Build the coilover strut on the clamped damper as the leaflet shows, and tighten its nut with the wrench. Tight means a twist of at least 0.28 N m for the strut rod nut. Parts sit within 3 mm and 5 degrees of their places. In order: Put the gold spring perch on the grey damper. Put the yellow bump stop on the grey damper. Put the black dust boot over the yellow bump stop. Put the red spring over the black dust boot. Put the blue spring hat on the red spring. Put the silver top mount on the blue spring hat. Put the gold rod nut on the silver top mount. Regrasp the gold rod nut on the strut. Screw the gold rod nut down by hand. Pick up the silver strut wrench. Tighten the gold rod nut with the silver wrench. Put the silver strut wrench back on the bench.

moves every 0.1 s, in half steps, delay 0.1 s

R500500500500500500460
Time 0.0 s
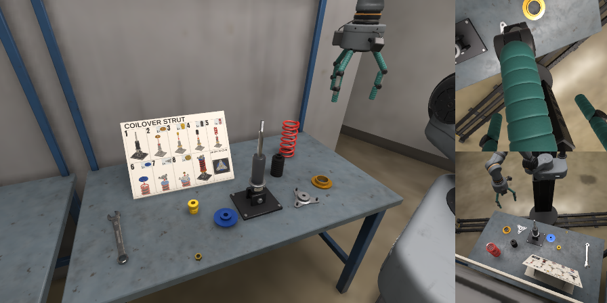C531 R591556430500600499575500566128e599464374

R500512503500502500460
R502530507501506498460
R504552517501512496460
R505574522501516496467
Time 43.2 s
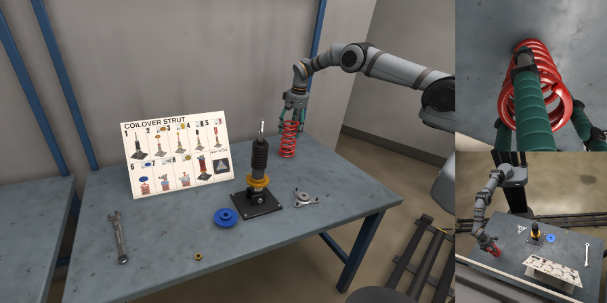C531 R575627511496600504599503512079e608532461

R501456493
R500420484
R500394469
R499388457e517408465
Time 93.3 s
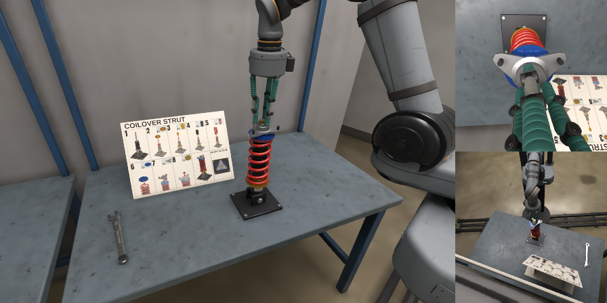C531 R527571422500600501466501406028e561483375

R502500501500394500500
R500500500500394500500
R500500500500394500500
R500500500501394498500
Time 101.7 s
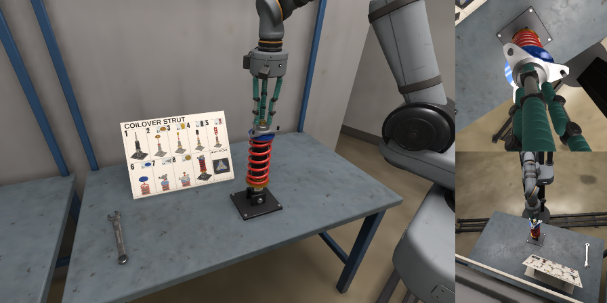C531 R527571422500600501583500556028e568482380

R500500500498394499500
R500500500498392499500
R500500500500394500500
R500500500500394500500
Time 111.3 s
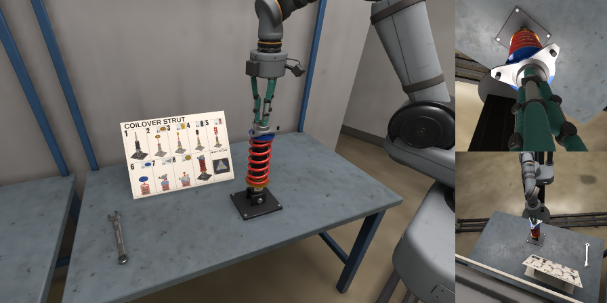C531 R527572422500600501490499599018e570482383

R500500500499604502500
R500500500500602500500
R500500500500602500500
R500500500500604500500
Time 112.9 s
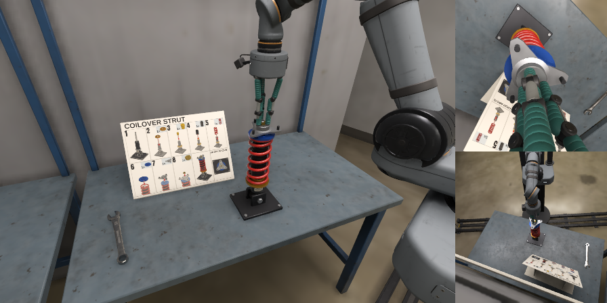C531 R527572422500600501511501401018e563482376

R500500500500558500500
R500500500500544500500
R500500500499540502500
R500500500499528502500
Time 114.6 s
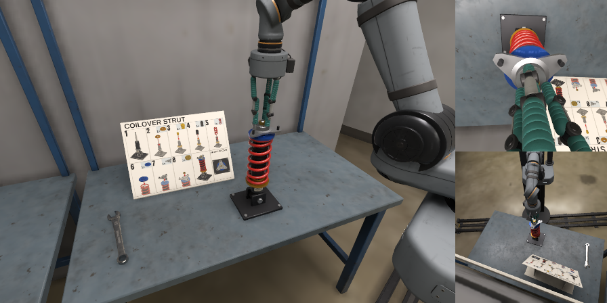C531 R527572422500600500460500408028e561483375

R499484502500494500505
R496468502500486500500
R490464505503462500500
R483470511506436500500
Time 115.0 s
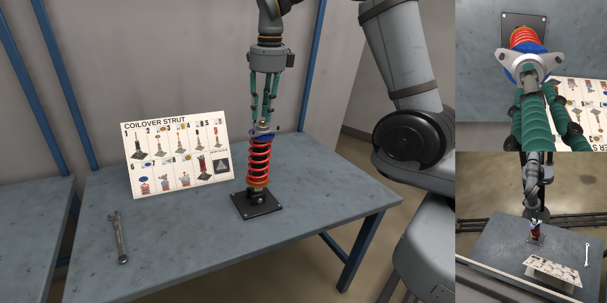C531 R526567422500600500468500405033e562483375

R473480519507422498500
R464488524507418498500
R458500528507418498500
R455510528507418501500
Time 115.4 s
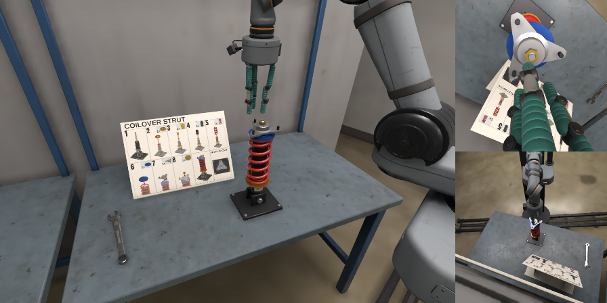C531 R520563426499600505525505403033e560484377

R457518529507418501500
R458524528508418499500
R460528526510418498500
R461530525510418495500
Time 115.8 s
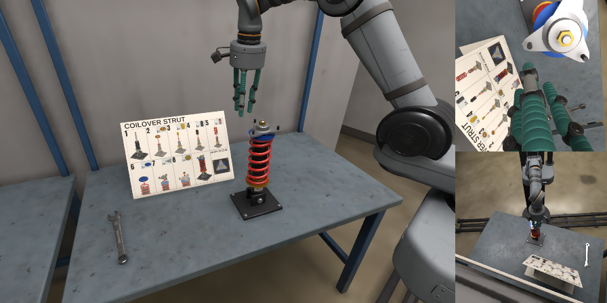C531 R510568432496600509577508437033e555489383

R462532526511418493500
R462536526511418493500
R462536526511418493500
R462536526512418495500
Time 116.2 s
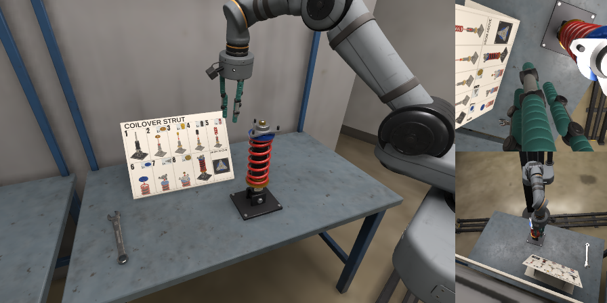C531 R502575437495599513600506495033e550495387

R464536524512418495500
R465536523512418492500
R467538524513420490500
R468540523513420488500
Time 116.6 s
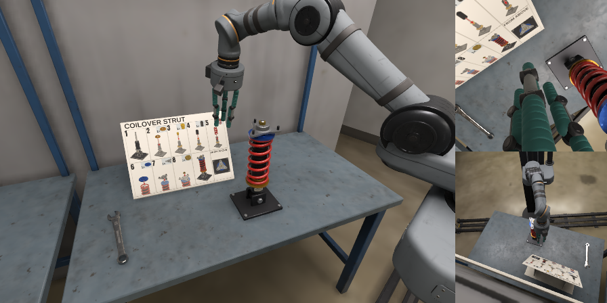C531 R494584442492598517584498554033e546502391

R472542518514420486500
R476544516514420486500
R480544514514420486500
R481546513514420486500
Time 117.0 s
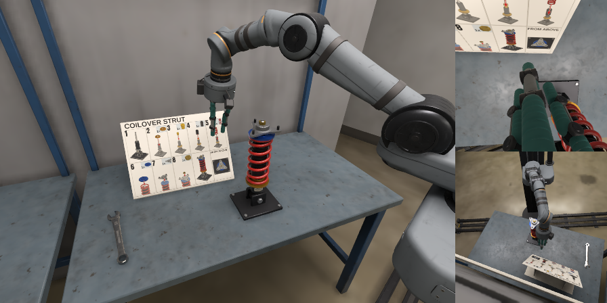C531 R489593446490597521538484591033e542510394

R484548510514420486500
R489550509514420486500
R492552506516420484500
R496554505517420483500
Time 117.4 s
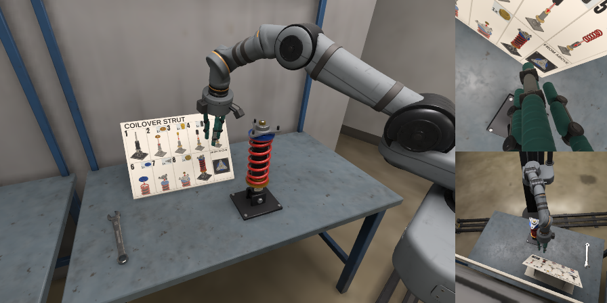C531 R486604448487596525477473593033e540515395

R496554502517422480500
R499554502518424479500
R499556502518422479500
R500556503518422479500
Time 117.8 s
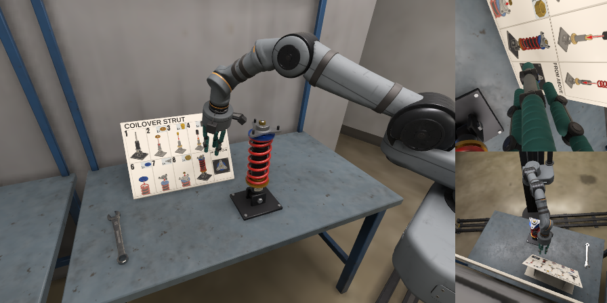C531 R485616448486595529425470559033e540520396

R502554501517428480500
R498548499516434482500
R499536502512448486500
R498524499508466491500
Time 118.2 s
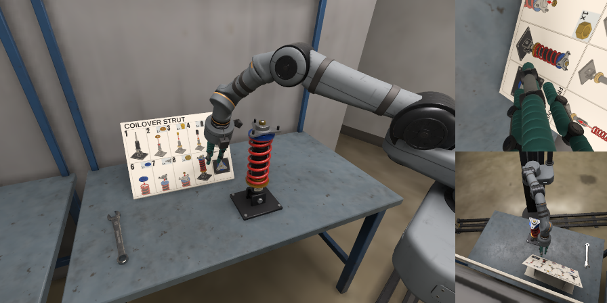C531 R485627448483593532403479509033e539525397

R500510500505484497500
hold
hold
hold
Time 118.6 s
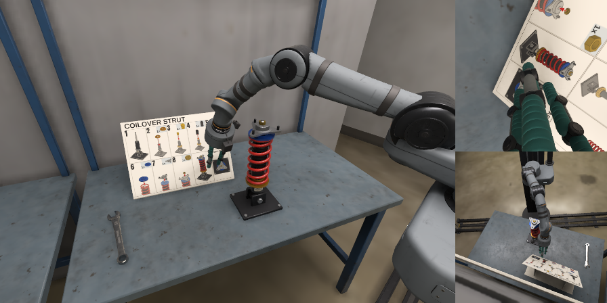C531 R485630448481593533402481497033e539526397

hold
B500505500
B500514500
B501524500
B501534500
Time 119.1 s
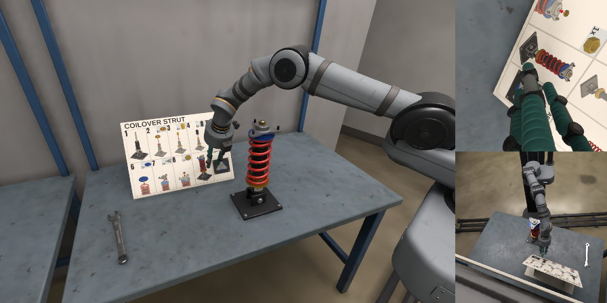C531 R484629447481593533402481498033e537526395

B500542500
B500550499
B500556499
B500561499
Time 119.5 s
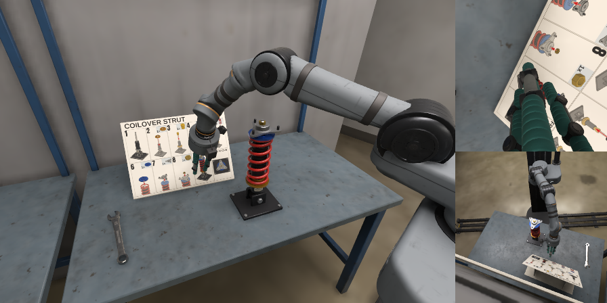C531 R470629435481593533402481498033e524526384

B500565500
B501567500
B501568500
B500567499
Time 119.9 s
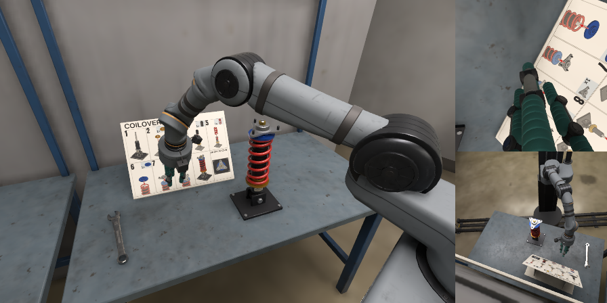C531 R450629416482593533402481498033e503526365

B500565499
B500561499
B500556500
B500550500
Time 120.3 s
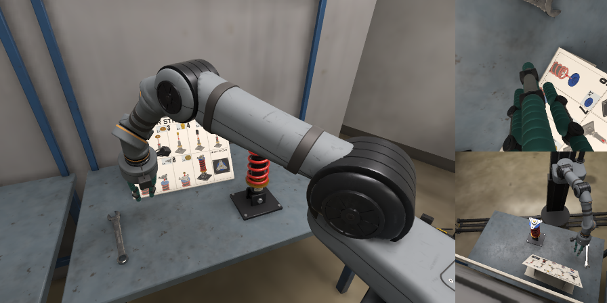C531 R429629398482593533402481498033e482526346

B500543500
B500535500
B500526500
B500516499
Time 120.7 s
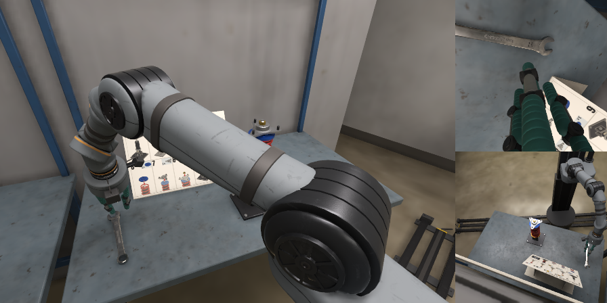C531 R414630384482593533402481498033e468526333

hold
hold
hold
hold
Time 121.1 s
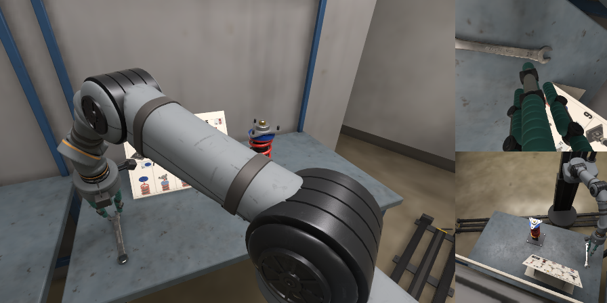C531 R411630382482593533402481498033e465526331

hold
hold
hold
hold
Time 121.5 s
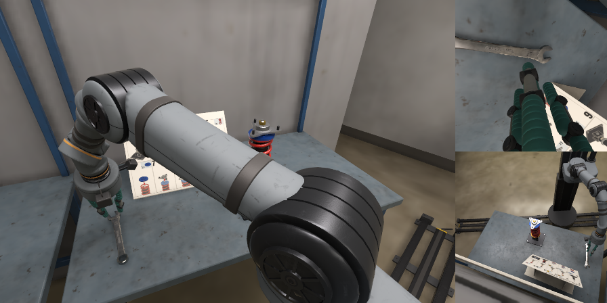C531 R411630382482593533402481498033e465526331

R498518499
R497538497
R494564498
R493578499
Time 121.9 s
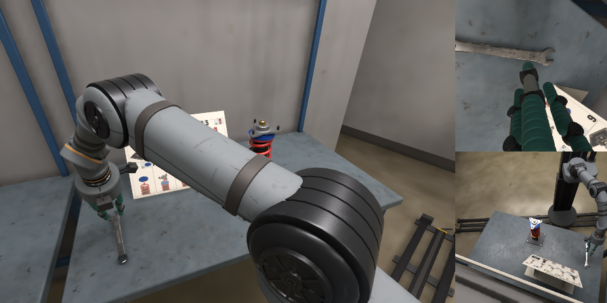C531 R411634382482593533402481499033e464529331

R493578496
R494568498
R496552499
R497538500
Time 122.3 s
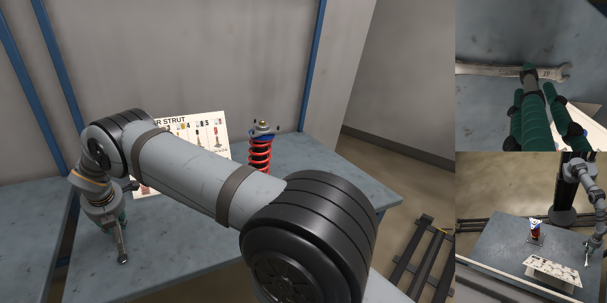C531 R410650381482593533402482498033e461543331

R499520502
hold
hold
R500502500
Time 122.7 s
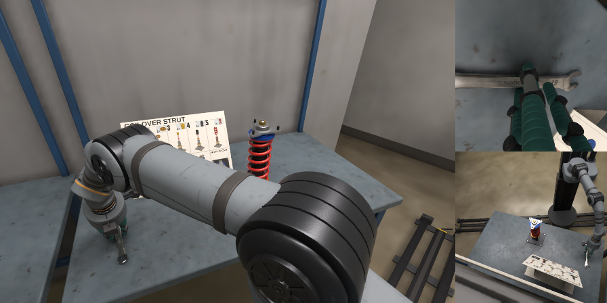C531 R410655381482593533402481498033e461548331

R500502500500500500480
hold
hold
hold
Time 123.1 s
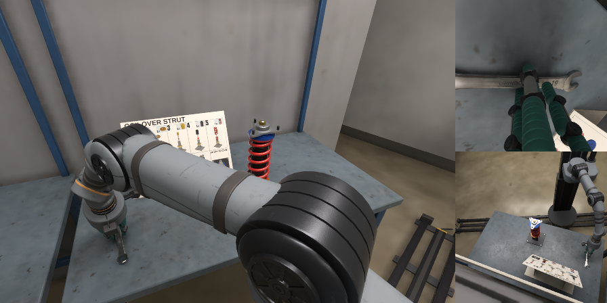C531 R410655381482593533402481498026e461548331

hold
hold
hold
hold
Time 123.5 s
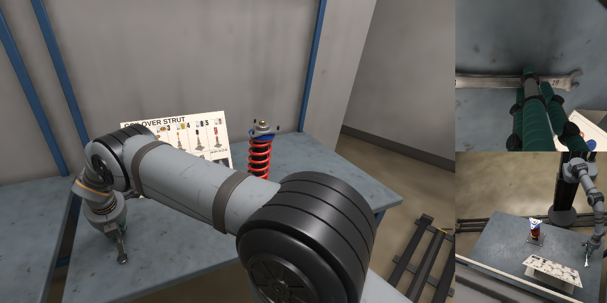C531 R410655381482593533402481498024e461548331

hold
hold
R503478500
R510456501500502500500
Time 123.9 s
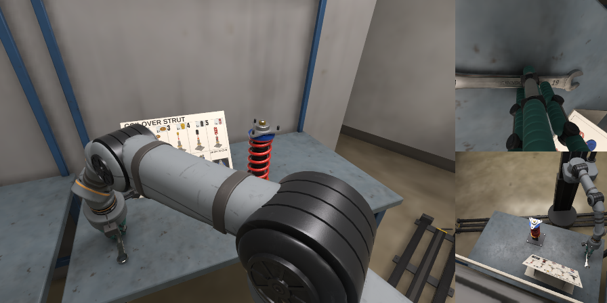C531 R410655381482593533402481498024e461548331

R533434502500506500500
R560422504498510499500
R577420505498512499500
R585426504498514499500
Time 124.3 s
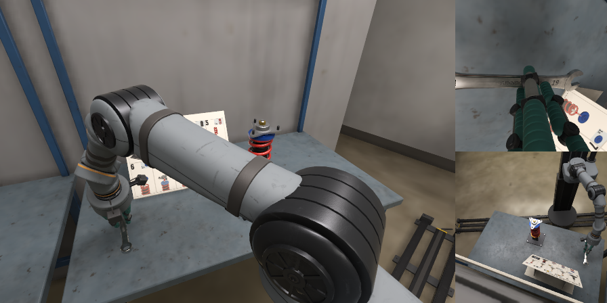C531 R418640382483592534402481503024e465533332

R588430504498514499500
R590430502498514499500
R590428502498514499500
R590428505498514499500
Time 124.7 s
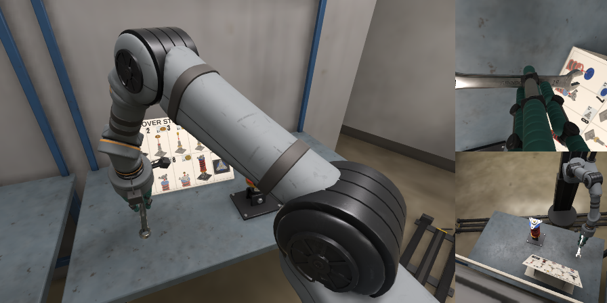C531 R437624383486592536403480513024e478514333

R590430505498514499500
R588430504500514497500
R588428504500514497500e574444484
R588428504498514499500e576446481
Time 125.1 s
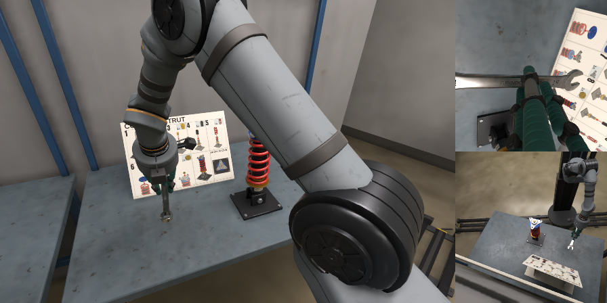C531 R456609385490592537405481523024e492498331

R590430505500514500500
R588430504500514500500
R585428504498514499500
R588428504498514499500
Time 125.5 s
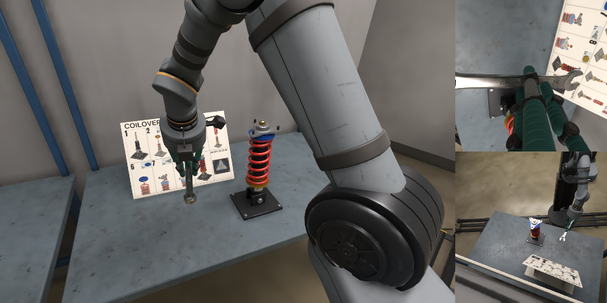C531 R475593386493592538407480532024e509487327

R587428506498514499500
R589428507500514497500
R587428506501514498500
R588430504500512500500
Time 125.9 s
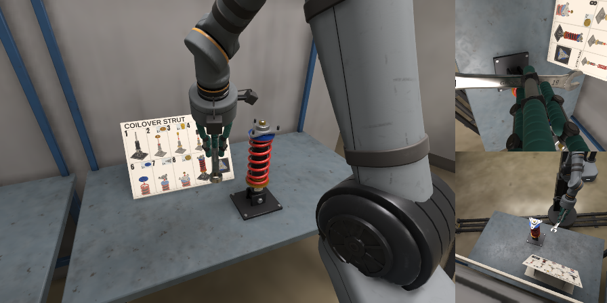C531 R493577388498592538411481541024e524479320

R593434505498514499500
R597444506500514500500
R599464507501514498500
R594484506501514498500
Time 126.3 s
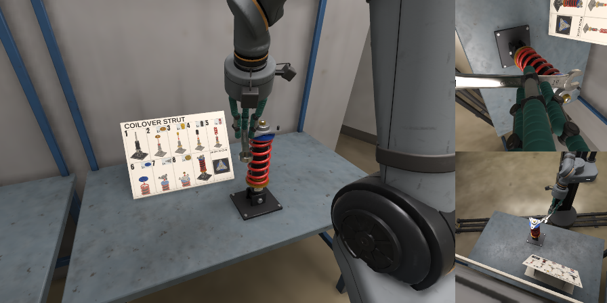C531 R513564389501592539416480550024e538475312

R567506504498510499500
R537520503498506499500
R514516502501504498500
hold
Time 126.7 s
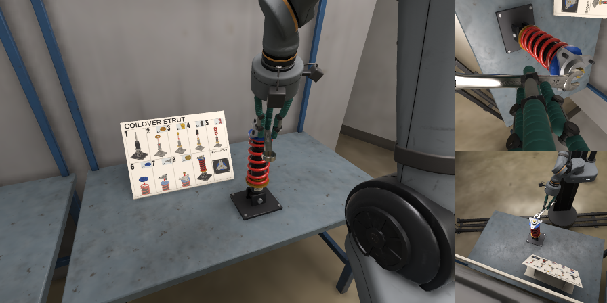C531 R526566390504592538419481555024e544475311

hold
R500498500
hold
hold
